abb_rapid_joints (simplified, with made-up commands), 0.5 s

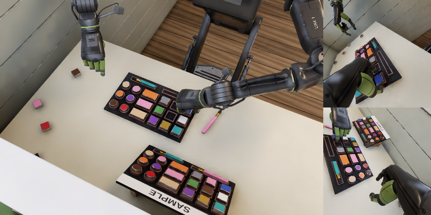R joints 82 69 -83 108 84 -53 4, 492 -271 123, 0 0 -100, 82 57 0, 26, tips 15 18 124, 15 75 125, 6 44 74, -10 40 66, -22 39 59. L joints 81 36 -96 91 109 -50 -45, 459 54 31, -4 0 -100, 0 100 0, 22, tips 15 -21 124, 15 -73 125, 6 -43 73, -10 -41 64, -22 -40 57. Torso joints 376. Base. Camera 1008 226 965, -47 -24 -85, -45 89 0
T_ROB_R: MoveAbsJ [81.8,69.2,-82.9,107.8,84.4,-53.1,4.2], v10, fine, tool0;
T_ROB_R: g_MoveTo 25.8;
T_ROB_R: Set_thumb [15.1,18.4,124.4];
T_ROB_R: Set_index [14.9,74.9,125.2];
T_ROB_R: Set_middle [6.1,43.6,74.2];
T_ROB_R: Set_ring [-10.0,39.9,65.9];
T_ROB_R: Set_little [-21.7,39.2,59.3];
T_ROB_L: MoveAbsJ [80.6,35.5,-96.2,91.2,108.9,-50.4,-44.5], v10, fine, tool0;
T_ROB_L: g_MoveTo 22.1;
T_ROB_L: Set_thumb [15.2,-21.0,124.1];
T_ROB_L: Set_index [15.2,-73.0,125.5];
T_ROB_L: Set_middle [6.4,-43.2,73.0];
T_ROB_L: Set_ring [-9.8,-40.6,64.2];
T_ROB_L: Set_little [-21.6,-39.7,56.9];
Set_torso [376.2];
Set_base [0.0,0.0,0.0];

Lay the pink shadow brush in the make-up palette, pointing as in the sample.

T_ROB_R: g_MoveTo 26.3;
T_ROB_R: Set_thumb [15.2,17.9,124.4];
T_ROB_R: Set_index [14.8,74.9,125.1];
T_ROB_R: Set_middle [6.0,43.6,74.3];
T_ROB_R: Set_ring [-10.0,40.0,66.1];
T_ROB_R: Set_little [-21.5,39.2,59.4];
T_ROB_L: MoveAbsJ [82.7,37.4,-94.1,92.5,110.9,-54.4,-45.5], v60, fine, tool0;
T_ROB_L: g_MoveTo 16.3;
T_ROB_L: Set_thumb [15.2,-25.0,124.1];
T_ROB_L: Set_index [14.7,-67.9,125.5];
T_ROB_L: Set_middle [6.4,-43.4,74.2];
T_ROB_L: Set_ring [-9.8,-40.7,65.9];
T_ROB_L: Set_little [-20.6,-38.7,59.2];
Set_base [0.1,0.1,0.0];
